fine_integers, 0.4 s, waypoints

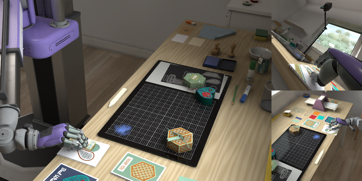R 426 573 28, -39 66 -64, -33 55 77, 22, tips 15 31 121, 21 67 123, 4 68 123, -12 68 120, -28 70 108. Camera 1092 1069 777, -76 -34 -55, -43 90 2
42595,57263,2824,7120,-25632,-11986,2206,1491,3071,12125,2109,6735,12299,400,6818,12284,-1242,6823,11969,-2766,6995,10773

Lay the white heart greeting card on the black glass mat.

42617,54106,2766,7143,-25617,-11954,3003,1484,2232,12320,2108,6701,12295,400,6763,12212,-1244,6818,11971,-2764,6979,10773
